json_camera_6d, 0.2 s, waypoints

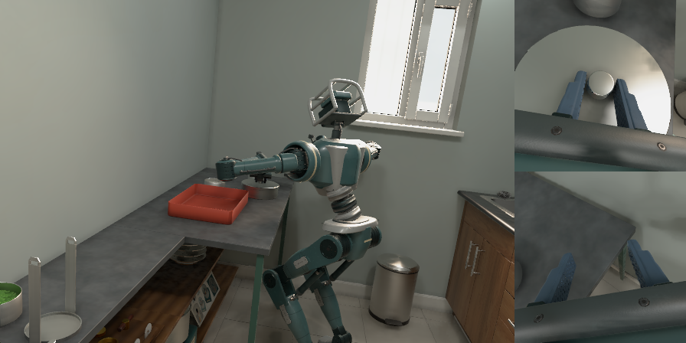R 262 -74 2477, -50 45 74, 81 -5 58, 64. L 18 46 2140, -1 46 89, 99 11 -4, 34. Base. Camera 545, 10 -98 -20
{"right": {"position": [0.262, -0.074, 2.477], "rotation": [-0.301, -0.891, 0.341, 0.812, -0.051, 0.582], "gripper": 0.064}, "left": {"position": [0.018, 0.046, 2.140], "rotation": [0.115, -0.882, 0.457, 0.993, 0.108, -0.043], "gripper": 0.034}, "base": [0.000, 0.000, 0.000]}

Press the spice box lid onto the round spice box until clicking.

{"right": {"position": [0.262, -0.074, 2.477], "rotation": [-0.300, -0.891, 0.342, 0.812, -0.050, 0.582], "gripper": 0.064}, "left": {"position": [0.019, 0.048, 2.140], "rotation": [0.113, -0.882, 0.457, 0.994, 0.104, -0.044], "gripper": 0.042}, "base": [0.000, 0.000, 0.000]}
